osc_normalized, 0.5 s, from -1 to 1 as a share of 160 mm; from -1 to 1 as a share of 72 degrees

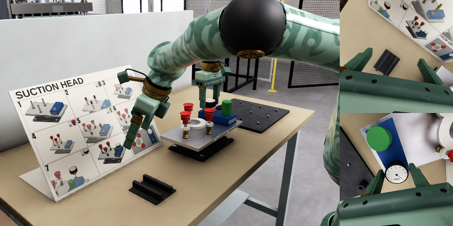R 550 -10 125, 0 0 -100, 24 97 0, 60. L 551 393 153, 37 12 -92, 31 -95 0, 110. Base. Camera 75 951 482, 52 -78 -35, -83 -56 0

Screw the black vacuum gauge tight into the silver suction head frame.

[-0.001, 0.004, 0.002, 0.003, 0.002, 0.824, -0.10, 0.000, 0.000, 0.000, 0.000, 0.000, 0.000, -1.00, 0.000, 0.000, 0.000]
